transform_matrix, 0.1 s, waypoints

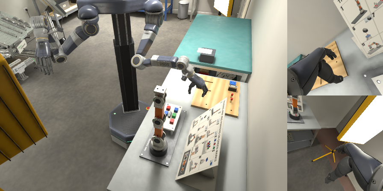R 348 -438 400, 0 0 -100, 100 0 0, 96, tips 15 -12 123, 21 106 124, 4 106 125, -13 107 122, -28 104 102. L 476 405 144, 1 0 -100, -47 -88 0, 69, tips 15 -4 125, 23 -88 125, 6 -89 125, -10 -40 66, -21 -39 60. Base. Camera 1328 -74 972, -73 11 -67, 18 98 -3
right matrix: 0.000 1.000 -0.002 0.348 1.000 0.000 0.002 -0.438 0.002 -0.002 -1.000 0.400; gripper: 0.096; thumb: 0.015 -0.012 0.123; index: 0.021 0.106 0.124; middle: 0.004 0.106 0.125; ring: -0.013 0.107 0.122; little: -0.028 0.104 0.102
left matrix: 0.884 -0.467 0.005 0.476 -0.467 -0.884 0.002 0.405 0.004 -0.004 -1.000 0.144; gripper: 0.069; thumb: 0.015 -0.004 0.125; index: 0.023 -0.088 0.125; middle: 0.006 -0.089 0.125; ring: -0.010 -0.040 0.066; little: -0.021 -0.039 0.060
base: 0.000 0.000 0.000

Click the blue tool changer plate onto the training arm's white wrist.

right matrix: 0.000 1.000 -0.001 0.348 1.000 0.000 0.001 -0.438 0.001 -0.001 -1.000 0.400
left matrix: 0.900 -0.436 0.015 0.436 -0.436 -0.900 -0.004 0.498 0.015 -0.003 -1.000 0.132; index: 0.023 -0.089 0.125
